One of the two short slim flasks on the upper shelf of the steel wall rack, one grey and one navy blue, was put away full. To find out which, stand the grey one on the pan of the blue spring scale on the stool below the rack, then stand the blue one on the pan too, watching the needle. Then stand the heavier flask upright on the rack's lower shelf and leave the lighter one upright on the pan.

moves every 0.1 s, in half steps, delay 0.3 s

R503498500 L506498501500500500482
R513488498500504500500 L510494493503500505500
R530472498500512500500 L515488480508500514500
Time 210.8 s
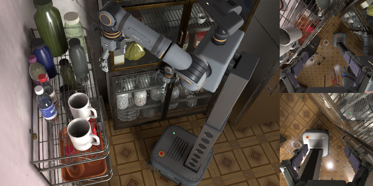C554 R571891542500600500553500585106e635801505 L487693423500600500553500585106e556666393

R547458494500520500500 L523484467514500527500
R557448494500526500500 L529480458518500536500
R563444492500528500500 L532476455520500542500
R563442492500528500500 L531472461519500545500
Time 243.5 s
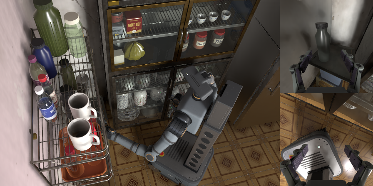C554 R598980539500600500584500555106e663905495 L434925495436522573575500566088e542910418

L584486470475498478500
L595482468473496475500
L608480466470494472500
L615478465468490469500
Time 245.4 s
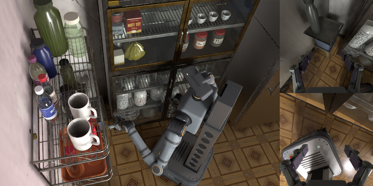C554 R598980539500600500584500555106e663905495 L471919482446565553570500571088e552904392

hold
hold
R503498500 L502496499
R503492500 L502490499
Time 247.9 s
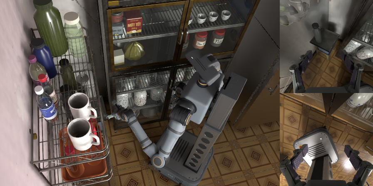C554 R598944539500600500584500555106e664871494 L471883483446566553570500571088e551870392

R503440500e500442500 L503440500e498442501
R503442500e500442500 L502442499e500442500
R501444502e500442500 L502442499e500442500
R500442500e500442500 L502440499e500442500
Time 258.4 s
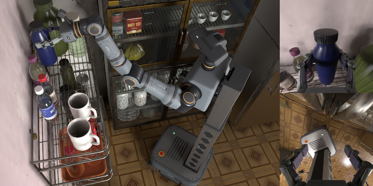C554 R598911539500600500584500555106e664835495 L414686447403522488488500599069e508744449

L643478543500512500500
L638484557501514502500
L632490569501516502500
L618498584500518503500
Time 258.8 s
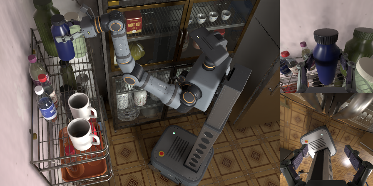C554 R598911539500600500584500555106e664835495 L435681451403521493493500600069e508748454

L604508596500520503500
L586520608500522503500
L573530615501524502500
L557544616501526502500
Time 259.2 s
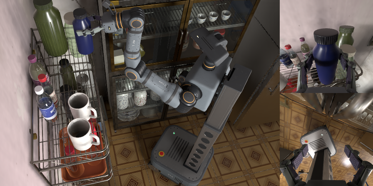C554 R598911539500600500584500555106e664835495 L455679460402521500500500600069e511748462

L545556613501528502500
L532570605500530500500
L521582593500532500500
L510596581500534500500
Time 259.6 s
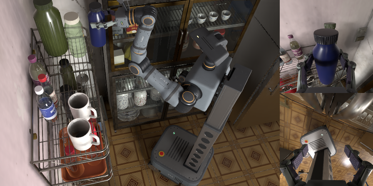C554 R598911539500600500584500555106e664835495 L467683476403519512512500599069e516753473

L504610568500534500500
L499620554499534498500
L498626546499534498500
L498630536498534497500
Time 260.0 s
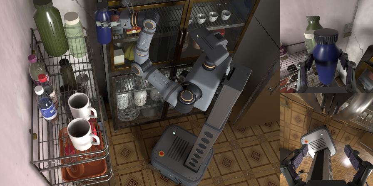C554 R598911539500600500584500555106e664835495 L471695492406519527528499596069e519765481

L501632529498534497500
L505632521496532498500
L506622515496528498500
L507588510497520500500
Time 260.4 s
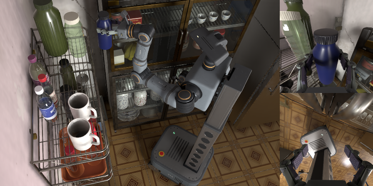C554 R598911539500600500584500555106e664835495 L470714500412519544545499590069e519784481

hold
hold
hold
hold
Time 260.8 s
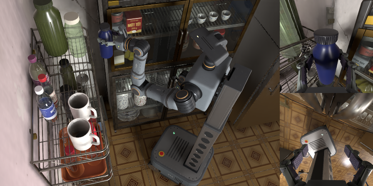C554 R598911539500600500584500555106e664835495 L470734503420520556558500582069e519803473

hold
hold
hold
L503496498
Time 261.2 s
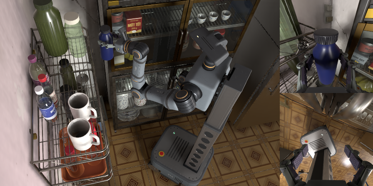C554 R598911539500600500584500555106e664835495 L470736503421521558559500580069e519805471

L501498494
hold
hold
hold
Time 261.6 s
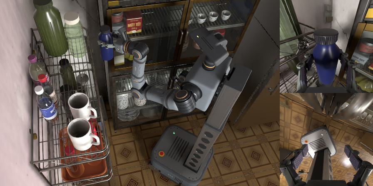C554 R598911539500600500584500555106e664835495 L470737503421521558559500580069e519805471

L503494498
hold
hold
hold
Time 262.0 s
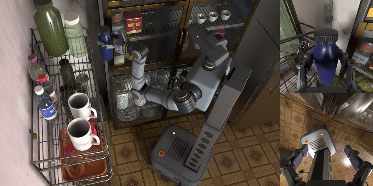C554 R598911539500600500584500555106e664835495 L469737503421521558559500580069e518806470

R502502499 L504498499
R502508499e497510500 L504506499e498508497
R502520499e497522500 L504516499e498520497
R502530499e497536500 L504528499e496532498
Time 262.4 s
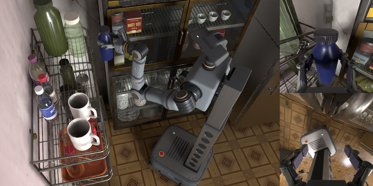C554 R598911539500600500584500555106e664835495 L469737503421521558559500580069e518806469

R502542499e500546500 L503538498e496542498
R502552499e498554501 L504548499e499552498
R502564499e498558504 L504558499e500562497
R503568500e498560504 L506564498e503568498
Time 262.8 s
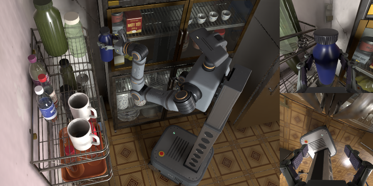C554 R598913539500600500584500555106e664837495 L469739503421521558560500580069e518808469

R503568500e498562504 L504564499e502568496
R503562500e500562503 L504560499e500562497
R502560499e498562501 L504556499e499560498
R502558499e498560501 L504554499e497558500
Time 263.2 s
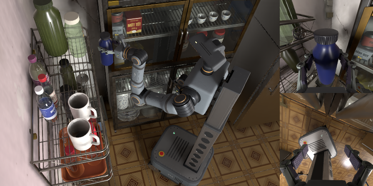C554 R598922539500600500584500555106e664845495 L469748503421521558560500580069e518817469

R502558499e498560501 L504554499e499558498
R502556499e498560501 L504552499e499556498
R502558499e498560501 L503554498e498558497
R502556499e498560501 L503552498e496556498
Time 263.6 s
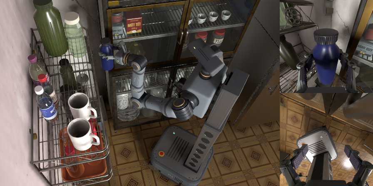C554 R598932539500600500584500555106e664855495 L469758503421521558560500580069e519827469

R502560499e498560501 L503556498e498558497
R502558499e498560501 L504554499e499558498
R502556499e498560501 L506552498e497556500
R501556502e498560501 L506552498e497556500
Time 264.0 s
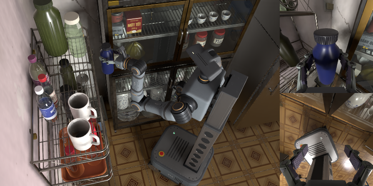C554 R598941539500600500584500555106e664864495 L469767503421521558559500580069e518836469

R501554502e500560500 L506552498e497554500
R503558500e498560501 L504554499e499558498
R502558499e498560501 L504554499e499558498
R502558499e498560501 L503554500e499558498
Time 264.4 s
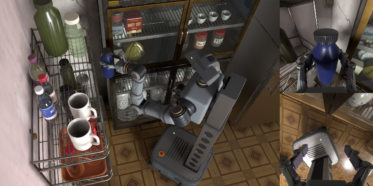C554 R598950539500600500584500555106e664873495 L469776503421521558560500580069e518845469

R502558499e498560501 L504554499e499558498
R502556499e500560500 L504552499e497556500
R500558500e498560501 L504556499e499560498
R502556499e500560500 L504552499e497556500
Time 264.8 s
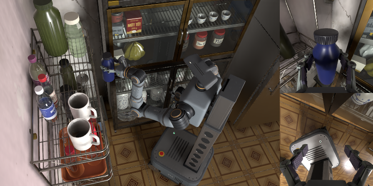C554 R598959539500600500584500555106e664882495 L469785503421521558560500580069e518854469

R502558499e498560501 L503554498e499558498
R502558499e498560501 L503554498e499558498
R502556499e498560501 L503552498e496556498
R500552500e499560498 L504548499e496552501
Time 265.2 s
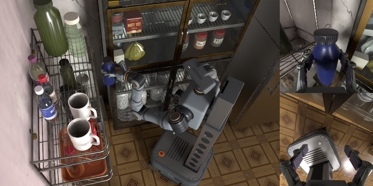C554 R598968539500600500584500555106e664891495 L469794503421521558560500580069e519863469

R500542500e500556497 L504538499e492542503
R500532500e500544497 L504528499e494534502
L504514499
hold
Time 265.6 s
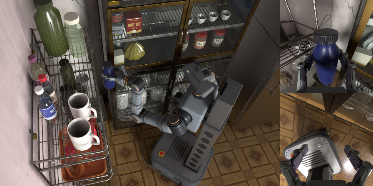C554 R598977539500600500584500555106e664900495 L469803503421521558559500580069e518872469

hold
R503502500
hold
hold
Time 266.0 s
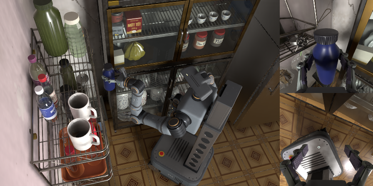C554 R598981539500600500584500555106e664905495 L469807503421521558559500580069e518876470

hold
L501534502500504500500
L497574507500508500500
L496614512500512500500
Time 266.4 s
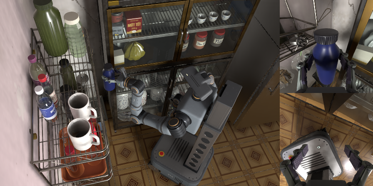C554 R598981539500600500584500555106e664905495 L469807503421521558559500580069e518876470

L494632516500514500500
L498640518500514500500
L499642520500512500500
L501642522499512498500
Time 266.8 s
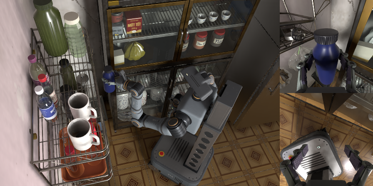C554 R598981539500600500584500555106e664905495 L469816504423521560562500579069e520884465

L500642524499512498500
L497640524499510498500
L493640525500510500500
L488638525500508500500
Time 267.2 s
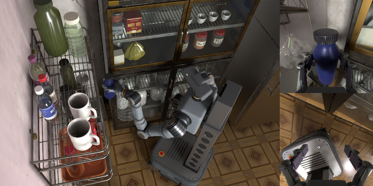C554 R598981539500600500584500555106e664905495 L468838507427520566567500574069e532902453

L481636525500508500500
L471630525497506500500
L462624526
L448618527497504500500
